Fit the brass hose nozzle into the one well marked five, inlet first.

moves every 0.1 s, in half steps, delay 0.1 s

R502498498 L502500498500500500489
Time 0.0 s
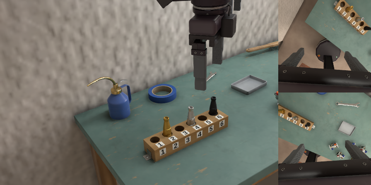C530 R566574486500600500545500589110e640501475 L530574391500600500545500589110e558495321

L499506504500502500500
L493516518502506502478
L485532536505510503500
L478548553505516505468
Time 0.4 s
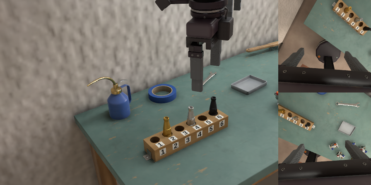C530 R566573486500600500545500589110e640501474 L528577394499600501548500588103e557496323

L472560565506520509500
L472562571508522509485
L471564569510524508500e479552555
L473566567510524510490
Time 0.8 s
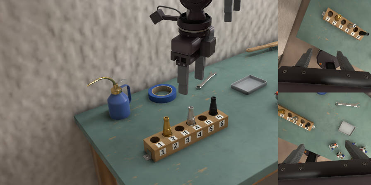C530 R566574486500600500545500589110e640501474 L522590410495600506561499579067e553503334

R503498495 L472568565510526510500
L472570563510526510500
L474574561510524508500
L477576558510524508500
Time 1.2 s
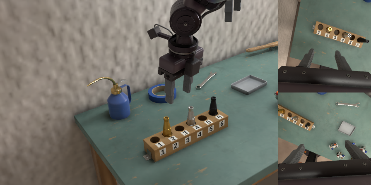C530 R566574486500600500545500589110e641501475 L515606425490599514576498566057e550514345

L477578550508522509500
L482580540508520509500e498574539
L487568527507516507500e495572526
L492548512505508503500e497554517
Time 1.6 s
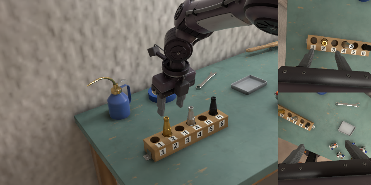C530 R566574486500600500545500589110e641501475 L510624436488597521585500552057e549528355

L496526503
hold
L502500498500502502500
hold
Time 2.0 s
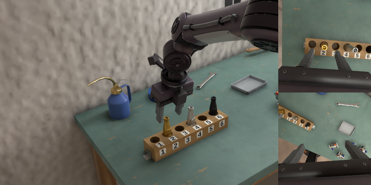C530 R566574486500600500545500589110e641500475 L509629437487597522586500550057e549535357

L501498496
L499506496
L498520500
L496536503
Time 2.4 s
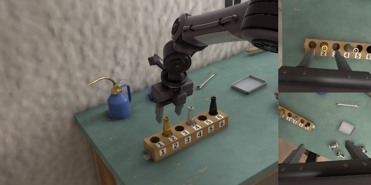C530 R566574486500600500545500589110e641500475 L509631437487597522587500550057e549535357

L495546505
L495544507500500502500e513554526
L497538507e513554526
L498530502e515540523
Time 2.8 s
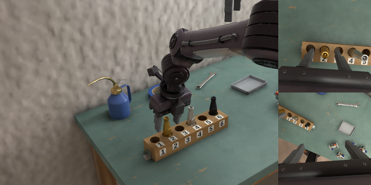C530 R566574486500600500545500589110e641500475 L508641440487597522587501550057e551544361

L500520500e514534518
L502510500
L501504496
hold
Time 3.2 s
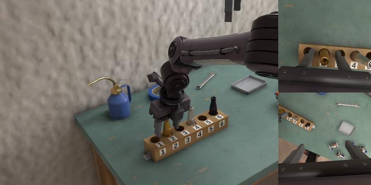C530 R566574486500600500545500589110e641501475 L507645441486597522587501550057e553550363

L503498495500500500460
L503498495500500500460
L503500495500500500460
hold
L503498495500500500460
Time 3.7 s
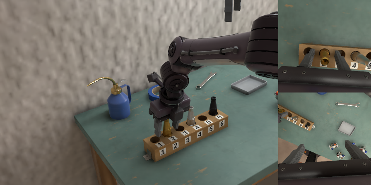C530 R566574486500600500545500589110e641501474 L507645441486597522587501550047e553550364

L501498496500500500468
hold
hold
hold
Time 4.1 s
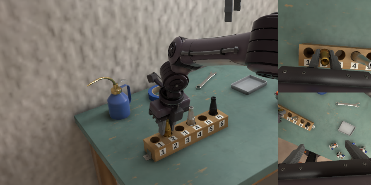C530 R566574486500600500545500589110e641501474 L507645441487597522587501550024e553550364

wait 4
L505496493
L506496491
hold
hold
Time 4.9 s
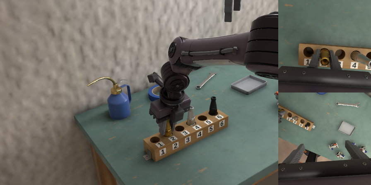C530 R566574486500600500545500589110e641501474 L507645440486597522587501550024e552550363

L504478491500500500504
L505456493
L503432493
L505418495
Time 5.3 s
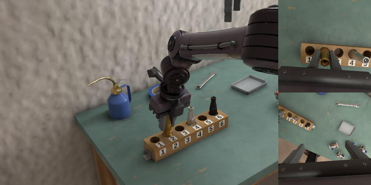C530 R566574486500600500545500589110e641501475 L507639440486597522587501549025e551547361

L512406500
L524408507e509448504
L548434523e518462519
L573462538e522484528
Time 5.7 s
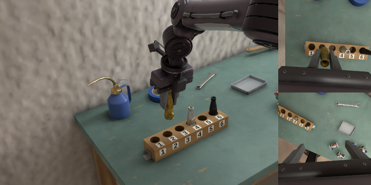C530 R566574486500600500545500589110e641501475 L511620442486596522587501550025e550535359

L585484544e525496534
L586498544e528504537
L581518538e531514543
L570536533
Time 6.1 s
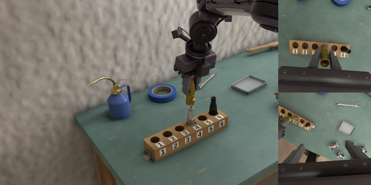C530 R566574486500600500545500589110e641501475 L529618453486597522587501550025e555532365

L545552521
L522560508
L506550499
L501532496
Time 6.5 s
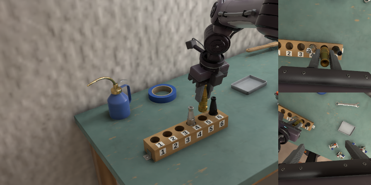C530 R566574486500600500545500589110e640501474 L538630457486597522587501550025e559539371

L501514494
L503502495
hold
hold
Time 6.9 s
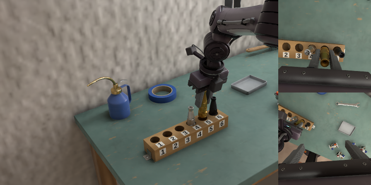C530 R566574486500600500545500589110e640501474 L537634457486597522587501550025e559542371

hold
hold
hold
L499496496
hold
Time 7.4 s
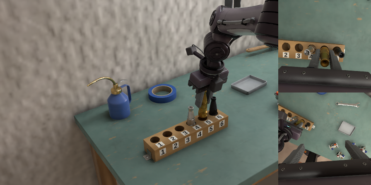C530 R566574486500600500545500589110e640501474 L537634457486597522587501550025e559542371

hold
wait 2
Le500526502
Le498542500
Le500546500
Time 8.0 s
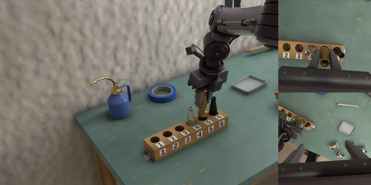C530 R566574486500600500545500589110e640501474 L537633458486596522587501549025e559544371

Le503542504
Le507540503
Le507534503
Le509534502
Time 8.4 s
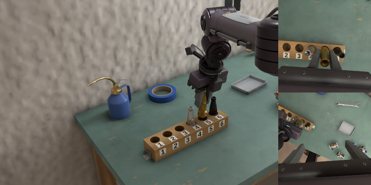C530 R566574486500600500545500589110e640500474 L537633457486597522587501549025e558553370

Le511538504
Le511532504
Le513534503
Le513530503
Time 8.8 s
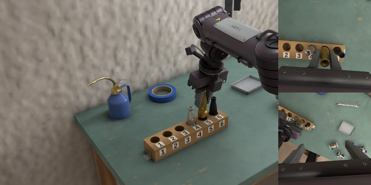C530 R566574486500600500545500589110e640501474 L537634457486597522587501550025e559561369

Le515530503
Le515530503
Le515526503
Le517528503
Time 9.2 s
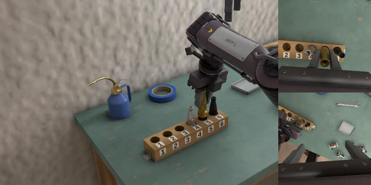C530 R566574486500600500545500589110e641501474 L537634457487597522587501549025e561569368

Le519530502
Le521532502
Le523532501
L501498496500498500500
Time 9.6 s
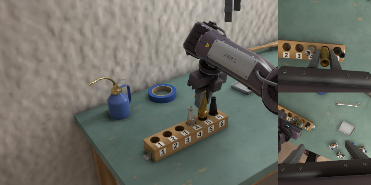C530 R566574486500600500545500589110e640501475 L537634457487597522587501549025e565576368

L502500498498498498500
L502500498498500498500
L502500498498500498500
L502500498498500498500
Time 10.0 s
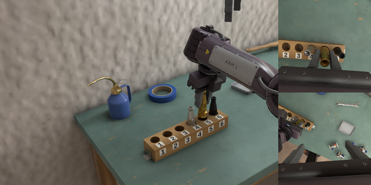C530 R566574486500600500545500589110e640501475 L537634457487597520587501550025e567577369

L502498498498500498500
L501500496498500498500
L502502498498500498500
L502506498498500498500
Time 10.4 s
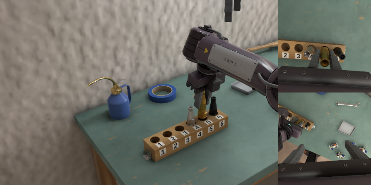C530 R566574486500600500545500589110e640501475 L537635458489598518587501550025e568575371

L503508495
L503512495
L501516494
L501520494
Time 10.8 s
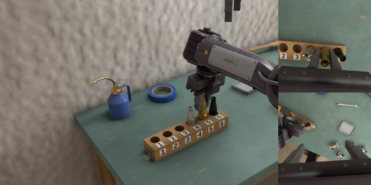C530 R566574486500600500545500589110e640501475 L537638458490598517587501550025e568575372

L503526495
L503524495
L501520496
L501512496
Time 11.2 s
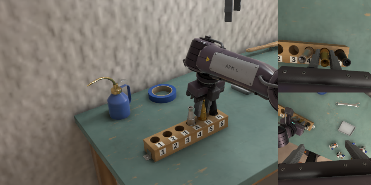C530 R566574486500600500545500589110e640501474 L537644458490598517587501550025e569576371

hold
hold
hold
L503502495500500500510
hold
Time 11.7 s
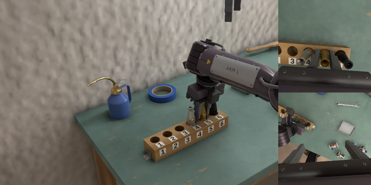C530 R566574486500600500545500589110e640501475 L537645458489598517587501550025e569577371

hold
hold
hold
Le498480509
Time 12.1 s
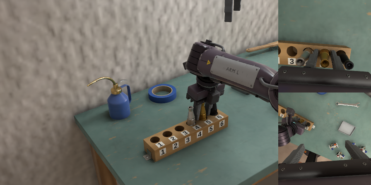C530 R566574486500600500545500589110e640501474 L537646458489598517587501550035e569577371

Le495468513
Le497466515
L503496495e501470516
L503482493e498478509
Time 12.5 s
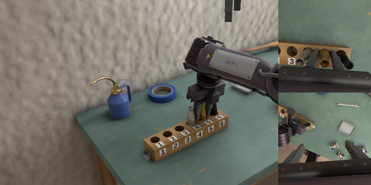C530 R566574486500600500545500589110e640500475 L537646458489598517587501550035e568573372

L504464489
L505438487
L509420486
L508432488
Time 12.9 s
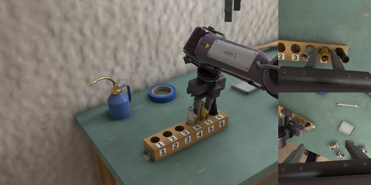C530 R566574486500600500545500589110e640500475 L537638457489598517587501550035e566570372

L506458491
L505472493
L503474495e498474509
L504472501502502500500e489452506
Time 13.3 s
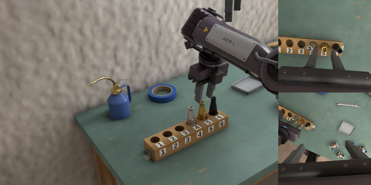C530 R566574486500600500545500589110e640500475 L538628456489598517587501550035e564567372

L503472495e483436506
L502474487498500500500e486440501
L502474487498498498500e497458505
L504468491e499460504
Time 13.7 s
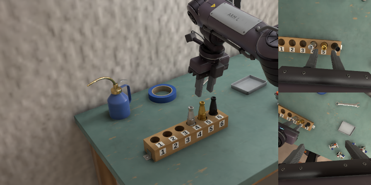C530 R566574486500600500545500589110e640501474 L538622456489598517587501549035e560556371

L505464493e498458502
L503474493e500470502
hold
hold
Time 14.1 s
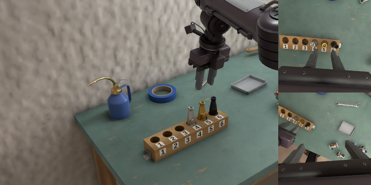C530 R566574486500600500545500589110e640501474 L539616455490598517587500550035e559549371

hold
hold
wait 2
L505500495
hold
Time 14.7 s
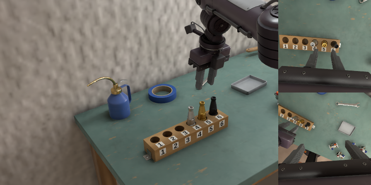C530 R566574486500600500545500589110e640501474 L539616455490598517587500550035e559549371

L503498495
hold
hold
hold
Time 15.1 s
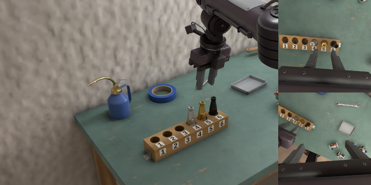C530 R566574486500600500545500589110e640501474 L539616455490598517587500550035e559549371

hold
hold
hold
hold
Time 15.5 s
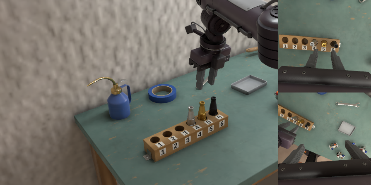C530 R566574486500600500545500589110e640501474 L539616455490598517587500550035e559549371

done
